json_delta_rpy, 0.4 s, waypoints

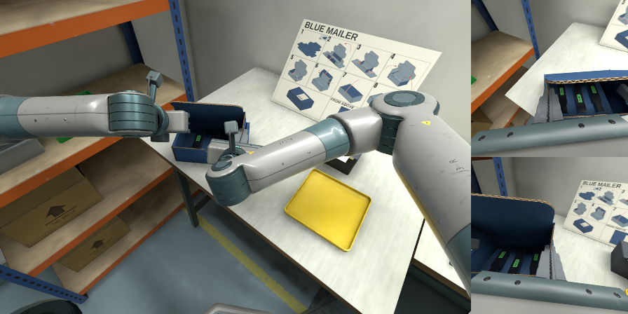R 604 63 92, 93 1 -38, -1 -100 -4, 2. L 597 250 95, 70 4 -72, 10 -99 5, 2. Base. Head 9 48. Camera 133 14 524, 66 10 -75, 15 -99 0

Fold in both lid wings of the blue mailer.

{"right": {"position": {"x": -0.2, "y": 0.5, "z": -0.5}, "rotation": {"roll": -0.1, "pitch": 0.1, "yaw": 0.0}, "grip": 0.00}, "left": {"position": {"x": -57.5, "y": -6.9, "z": 59.5}, "rotation": {"roll": 5.2, "pitch": 6.7, "yaw": -6.6}, "grip": 0.16}, "base": {"forward": -0.1, "left": 0.0, "turn_left": 0.0}, "head": {"pan": 0.1, "tilt": 0.1}}
